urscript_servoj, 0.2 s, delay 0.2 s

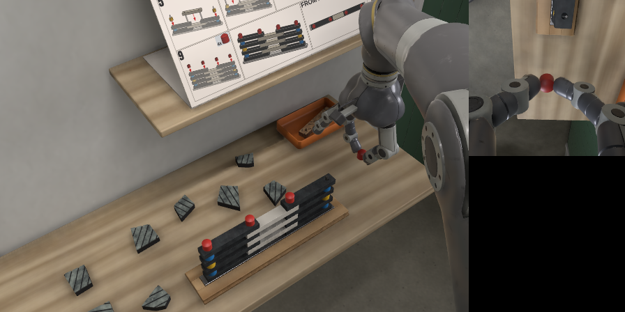R joints -4 33 -17 81 -12 79 -60, 678 -74 174, 2 1 -100, 92 40 2, 13, tips 0 -19 175, 30 100 175, 0 17 177, -30 95 176. Torso joints 631. Base. Camera 64 249 847, 69 -7 -72, -17 -98 -6
servoj([-0.0757, 0.5708, -0.2925, 1.4092, -0.2087, 1.3759, -1.0428])
rq_move(234)
set_thumb([0.000, -0.019, 0.175])
set_index([0.030, 0.100, 0.175])
set_middle([0.000, 0.017, 0.177])
set_ring([-0.030, 0.095, 0.176])
set_torso([0.631])
set_base([0.000, 0.000, 0.0000])

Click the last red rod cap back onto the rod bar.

servoj([-0.1796, 0.5489, -0.2718, 1.4723, -0.2073, 1.3266, -0.9072])
rq_move(254)
set_thumb([0.000, -0.010, 0.172])
set_middle([0.000, 0.004, 0.172])
